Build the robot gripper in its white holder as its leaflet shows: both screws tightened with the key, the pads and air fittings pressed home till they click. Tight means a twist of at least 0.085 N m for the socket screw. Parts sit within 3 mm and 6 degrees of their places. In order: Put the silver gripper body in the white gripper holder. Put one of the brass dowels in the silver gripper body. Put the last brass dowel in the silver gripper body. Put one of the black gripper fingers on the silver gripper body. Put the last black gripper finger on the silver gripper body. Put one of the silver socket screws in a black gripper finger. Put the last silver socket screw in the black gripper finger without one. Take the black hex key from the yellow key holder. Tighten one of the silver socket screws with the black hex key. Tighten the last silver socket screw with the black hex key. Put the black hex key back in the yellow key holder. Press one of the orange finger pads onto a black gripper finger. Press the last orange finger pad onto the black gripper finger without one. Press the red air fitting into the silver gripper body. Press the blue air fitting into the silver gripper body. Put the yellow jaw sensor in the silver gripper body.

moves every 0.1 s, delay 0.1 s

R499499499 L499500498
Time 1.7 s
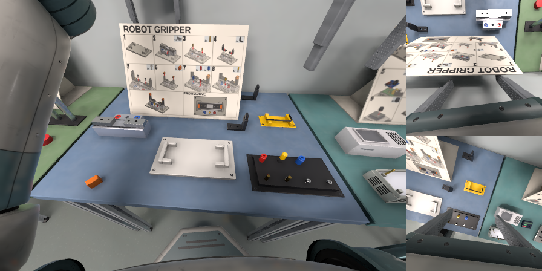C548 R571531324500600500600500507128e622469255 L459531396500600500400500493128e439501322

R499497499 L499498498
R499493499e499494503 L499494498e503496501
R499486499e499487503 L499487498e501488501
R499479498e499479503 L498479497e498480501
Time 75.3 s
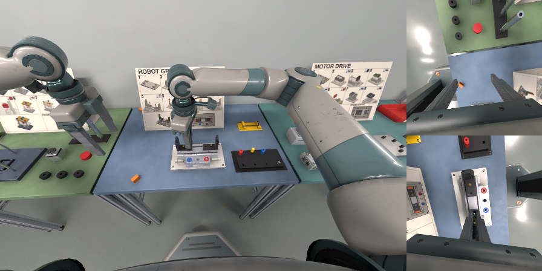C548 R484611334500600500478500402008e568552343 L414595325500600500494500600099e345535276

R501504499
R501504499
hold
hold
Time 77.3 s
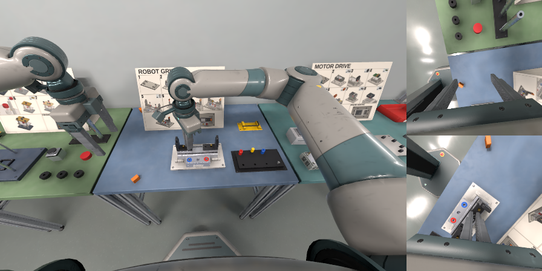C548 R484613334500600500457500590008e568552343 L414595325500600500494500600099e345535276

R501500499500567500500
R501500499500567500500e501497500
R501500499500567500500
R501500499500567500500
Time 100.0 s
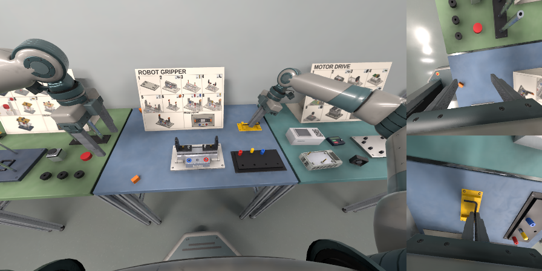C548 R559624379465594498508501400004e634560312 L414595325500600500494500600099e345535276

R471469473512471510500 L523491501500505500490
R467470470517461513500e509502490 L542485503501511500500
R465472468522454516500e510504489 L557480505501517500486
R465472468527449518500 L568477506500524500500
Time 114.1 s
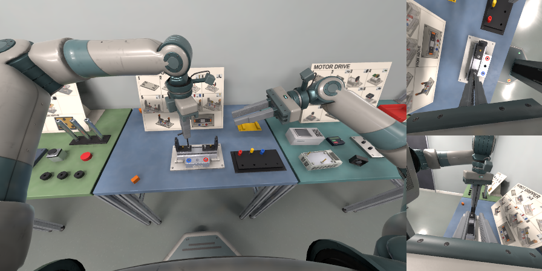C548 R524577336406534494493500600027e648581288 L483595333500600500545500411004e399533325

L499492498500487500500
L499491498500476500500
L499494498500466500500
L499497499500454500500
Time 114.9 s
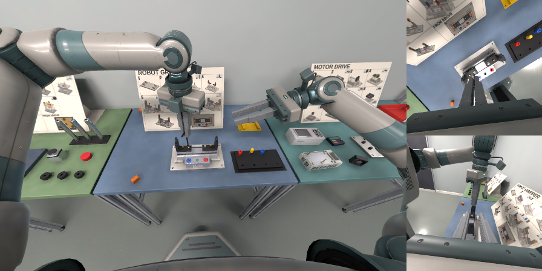C548 R524577336406534494493500600027e648581288 L483593333500600500596500473004e399527324

L499499499501433500500
L500499499500433500500e503481495
L500500499500432500500
L500499499500432500500
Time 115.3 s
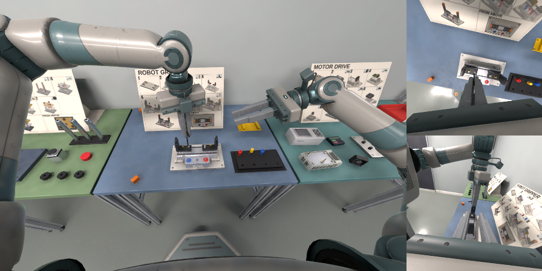C548 R524577336406534494493500600027e648581288 L483593333500600500587500549004e399522322

L500499499500432500500e504483495
L499499499500433500500
L499499500500433500500
L499499500500433500500e504483494
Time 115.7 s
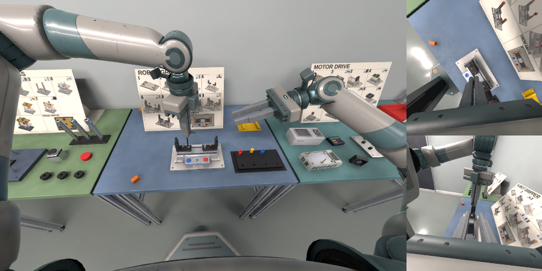C548 R524577336406534494493500600027e648581288 L483594333500600500526500597004e400515321

L499499500500432500500
L499499499500432500500
L499499499500432500500e506480493
L499500499500432500500
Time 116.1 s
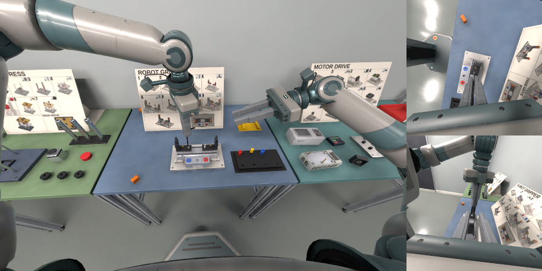C548 R524576336406534494493500600027e648581288 L483593334500600500449500586004e401509318

L498500499500432500500
L498499499500433500500e508479491
L498499499500433500500
L499499499500433500500
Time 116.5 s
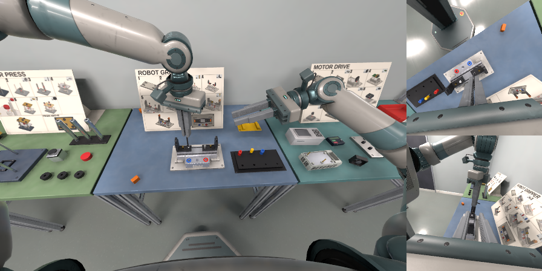C548 R524577336406534494493500600027e648581288 L483594334500600499403500524004e404502316

L499499499500432500500e512477489
L498499499500432500500
L498499499500434500500
L498499498501442500500e514478488
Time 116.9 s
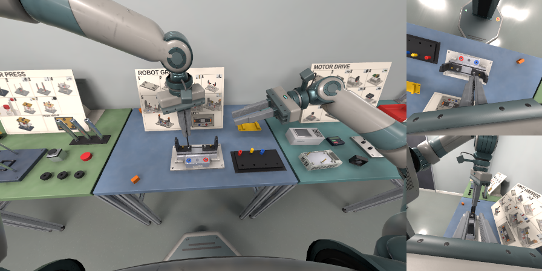C548 R524577336406534494493500600027e648581288 L483594334500600499415500447004e407494312

L499499499501452500500
L499500498501469500500
L499502499
L499504499
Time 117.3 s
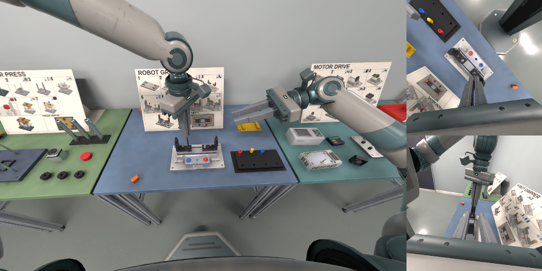C548 R524577336406534494493500600027e648581289 L483594334500600500453500412004e412487308

L498505499
hold
hold
hold
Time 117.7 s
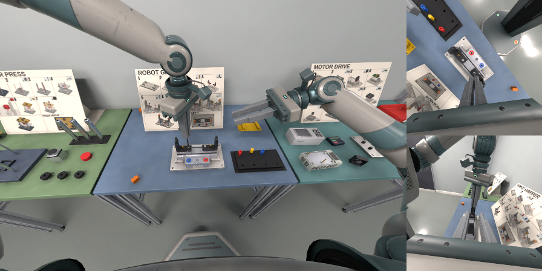C548 R524577336406534494493500600027e648581288 L483596334500600500454501411004e412487308

L499500499499514500500
L499500499499529500500e493513508
L499500499499546500500
L499500499499558500500
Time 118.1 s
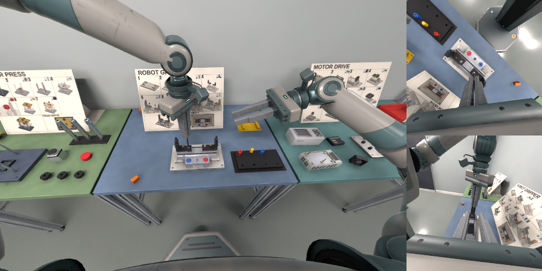C548 R524577336406534494493500600027e648581288 L483595334500600500438500421004e411489309

L500500499500565500500e486528515
L500500499499568500500
L500500499499569500500e489526513
L500500499499569500500
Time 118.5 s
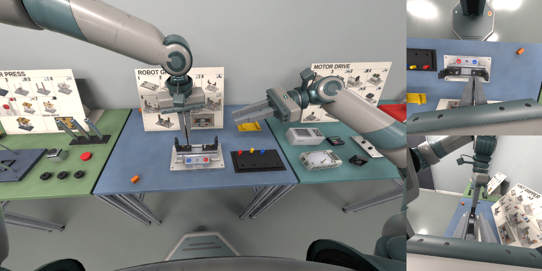C548 R524576336406534494493500600027e648581288 L483595334500600500401500485004e406496313

L499500498500569500500
L499500498500569500500e492524511
L499500498500569500500
L500500498500569500500
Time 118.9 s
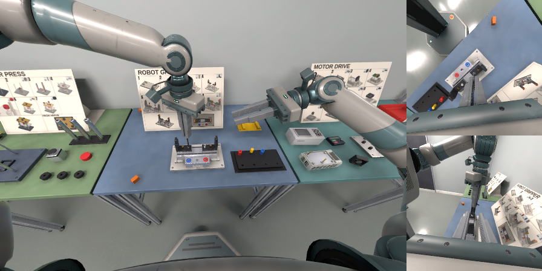C548 R524576336406534494493500600027e648581288 L483595334500600500421500561004e403505317

L500500498499568500500e495522509
L499500498499568500500
L499500498500569500500
L499500497500569499500e496520507
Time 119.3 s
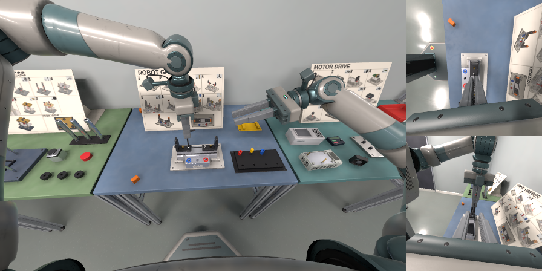C548 R524577336406534494493500600027e648581288 L483595334499600500489500599004e401512319

L499500497500569499500
L499500497499569500500
L499500498499569500500e498520506
L499500498499569500500
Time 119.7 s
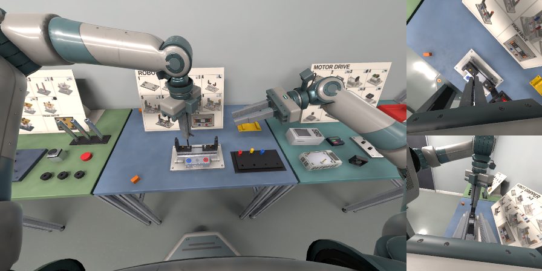C548 R524577336406534494493500600027e648581288 L483596333500600501564500576004e400518322

L499500498499569500500
L498500498500569500500e497518505
L498500498500569500500
L498500498500568500500e498516504
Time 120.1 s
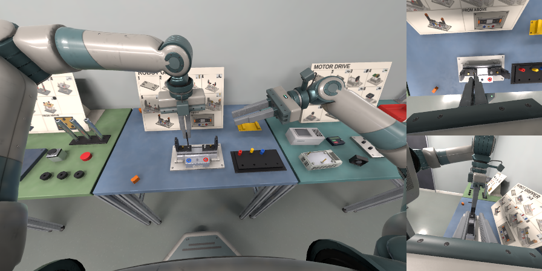C548 R524577336406534494493500600027e648581288 L483596333500600501600500506004e399524323

L498500498499568500500
L498500499499567500500e499514503
L498500499499560500500
L498500499500549500500
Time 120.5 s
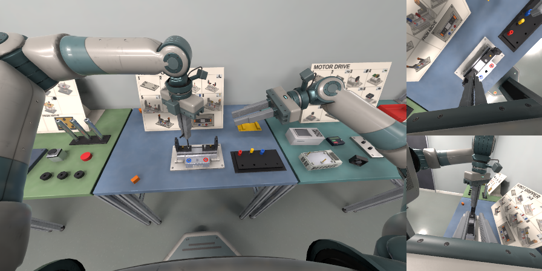C548 R524577336406534494493500600027e648581288 L483596333500600500574500433004e398530324

L499500499500531500500
L499500499500516500500
hold
hold
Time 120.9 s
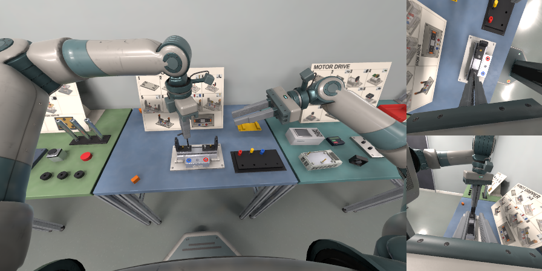C548 R524577336406534494493500600027e648581288 L483596333500600500546500411004e398532325

hold
L499496498500494500500
L499492498500487500500
L499491498500476500500
L499493498500466500500e499488497
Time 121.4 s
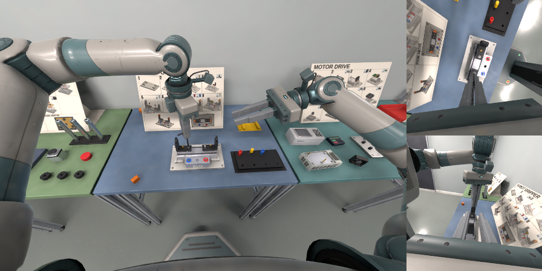C548 R524577336406534494493500600027e648581288 L483595333500600500550500414004e398532325

L499497499500453500500e501487497
L500499499500443500500
L500499499500436500500
L500499499500433500500e502484496
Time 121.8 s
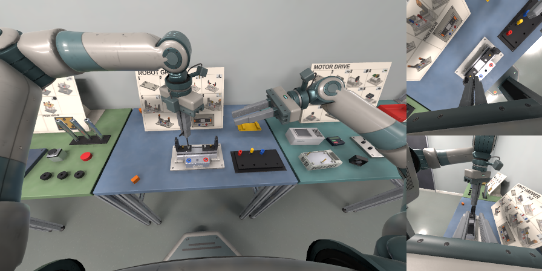C548 R524577336406534494493500600027e648581288 L483594333500600500585500448004e398527324

L500499499501432500500
L500499499501432500500
L500499498500433500500
L499499499500433500500e503485496
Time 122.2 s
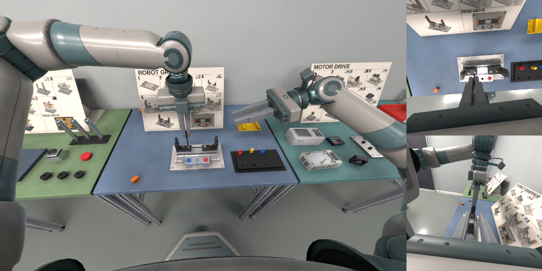C548 R524577336406534494493500600027e648581288 L483594333500600500597500523004e399522322

L499499500500433500500
L499499500500432500500e505481494
L500500499500432500500
L499499499500432500500e505481494
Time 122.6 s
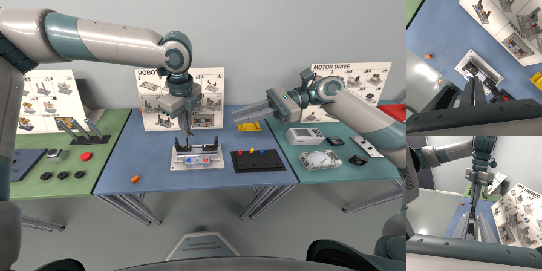C548 R524577336406534494493500600027e648581288 L483594333500600500552500585004e400516321

L499499500500433500500
L499499500500433500500e506480493
L499500499500433500500
L499500499500432500500
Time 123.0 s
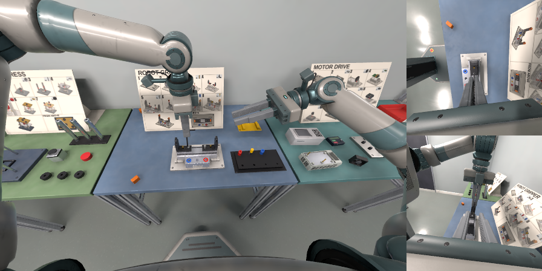C548 R524577336406534494493500600027e648581288 L483594334500600500475500597004e401510319

L499499499500432500500e507480492
L498499499500432500500
L498499499500433500500e509477490
L499499499500433500500
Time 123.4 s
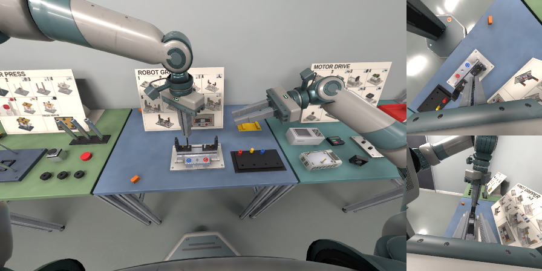C548 R524576336406534494493500600027e648581288 L483594334500600499414500550004e404502316

L499499499500433500500
L499499499500432500500e512476488
L498499499500432500500
L498499499501434500500
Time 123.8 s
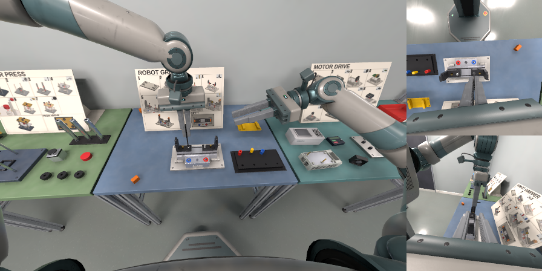C548 R524577336406534494493500600027e648581288 L483594334500600499403500474004e407494312

L498499498501441500500e515478488
L498499498501452500500
L499500499500469500500
L499502499
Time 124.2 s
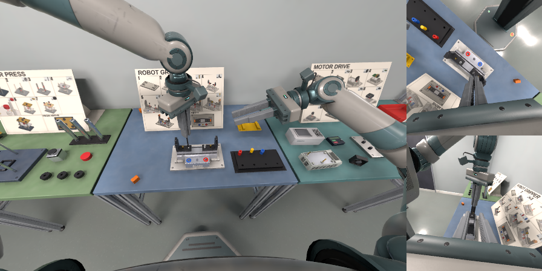C548 R524577336406534494493500600027e648581288 L483594334500600500444500417004e412486307

L499504499
L499505499
hold
hold
